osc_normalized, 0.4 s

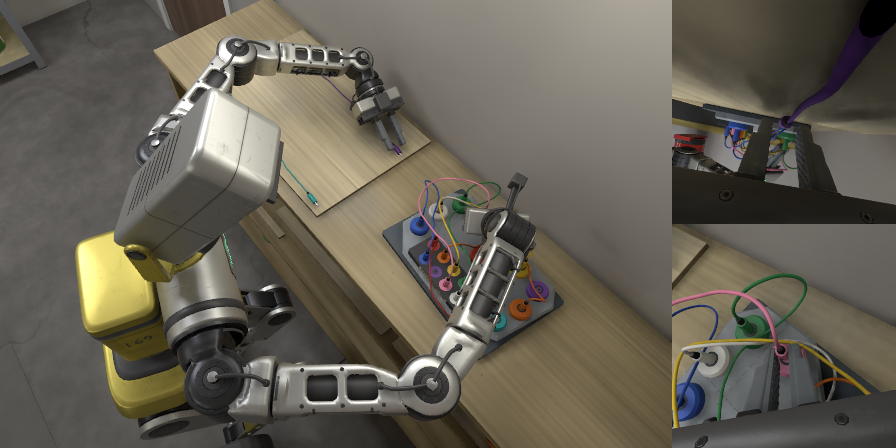R 621 -45 72, 30 56 -77, 88 -47 -1, 11. L 549 234 29, 12 -87 -48, 99 14 0, 24. Base. Camera 157 -435 928, 17 48 -86, 94 -35 -1

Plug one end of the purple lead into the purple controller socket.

[0.004, -0.002, -0.098, 0.000, 0.000, 0.000, 1.00, -0.001, 0.000, -0.028, 0.004, 0.005, 0.000, 0.57, 0.000, 0.000, 0.000]
